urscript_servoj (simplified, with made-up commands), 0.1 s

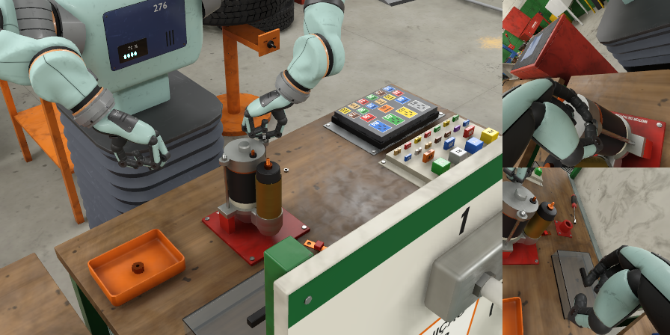R joints 128 88 -120 123 113 -41 23, 447 -220 252, 1 0 -100, 76 65 1, 6, tips 14 26 91, 15 53 92, 5 36 62. L joints 125 40 -129 94 -18 61 57, 419 43 179, 0 0 -100, 58 81 0, 0, tips 15 -29 91, 17 -47 92, 6 -37 55. Torso joints 279. Base. Camera 1133 -520 795, -64 48 -60, 62 79 -3
right: servoj([2.2291, 1.5445, -2.1011, 2.1465, 1.9705, -0.7216, 0.4043])
right: rq_move(236)
right: set_thumb([0.014, 0.026, 0.091])
right: set_index([0.015, 0.053, 0.092])
right: set_middle([0.005, 0.036, 0.062])
left: servoj([2.1769, 0.7039, -2.2501, 1.6406, -0.3171, 1.0596, 1.0023])
left: rq_move(254)
left: set_thumb([0.015, -0.029, 0.091])
left: set_index([0.017, -0.047, 0.092])
left: set_middle([0.006, -0.037, 0.055])
set_torso([0.279])
set_base([0.000, 0.000, 0.0000])

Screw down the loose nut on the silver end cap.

right: rq_move(237)
right: set_index([0.015, 0.052, 0.092])
right: set_middle([0.005, 0.037, 0.062])
left: servoj([2.1714, 0.6995, -2.2427, 1.6324, -0.3349, 1.0792, 0.9732])
left: rq_move(255)
left: set_thumb([0.015, -0.028, 0.091])
left: set_index([0.016, -0.048, 0.092])
left: set_middle([0.006, -0.037, 0.056])
set_base([0.000, 0.000, -0.0001])
